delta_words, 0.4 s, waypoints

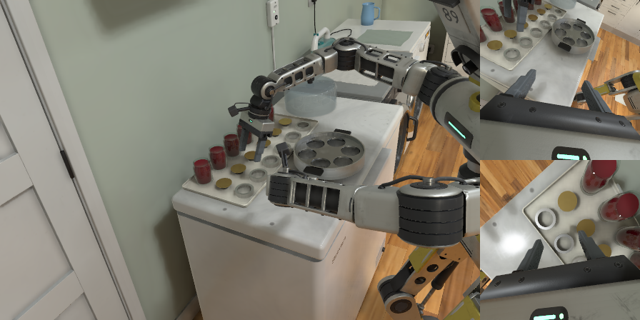R -37 655 1064, -29 95 -15, -56 -4 83, 69. L 81 602 807, 21 56 81, 97 0 -25, 90. Base. Camera 1619, -6 54 84, 99 10 0

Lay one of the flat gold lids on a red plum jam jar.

R left 35 down 45 away 48 tipnear 4 cw 40 tipleft 7 close 1 L left 13 down 48 away 103 tipaway 21 ccw 26 B500500500
